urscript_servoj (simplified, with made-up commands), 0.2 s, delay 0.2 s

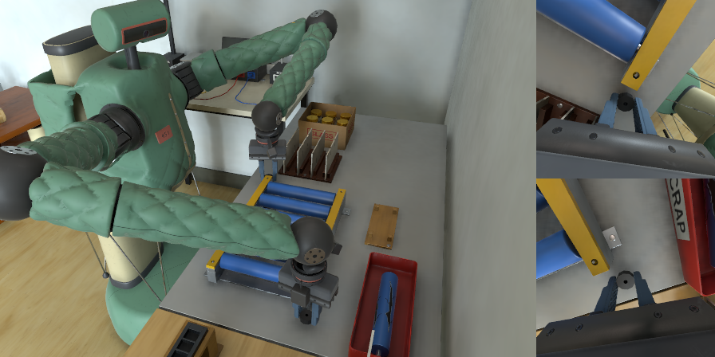R joints -43 123 31 100 -69 70 -53, 754 -513 31, 0 0 -100, 98 -18 0, 29. L joints 112 26 -105 130 -78 74 24, 506 -33 30, 0 0 -100, -97 -25 0, 27. Torso joints 449. Base. Camera 880 -1078 760, -28 78 -55, 95 32 -3
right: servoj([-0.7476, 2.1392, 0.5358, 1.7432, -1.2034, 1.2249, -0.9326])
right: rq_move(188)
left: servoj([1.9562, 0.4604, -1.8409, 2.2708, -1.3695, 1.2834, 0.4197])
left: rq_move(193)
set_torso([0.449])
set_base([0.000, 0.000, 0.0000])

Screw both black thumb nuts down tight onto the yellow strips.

right: servoj([-0.6935, 2.1358, 0.6064, 1.7309, -1.1719, 1.3436, -1.1981])
right: rq_move(255)
left: servoj([2.0679, 0.4483, -1.7878, 2.2287, -1.2121, 1.3156, 0.6895])
left: rq_move(215)
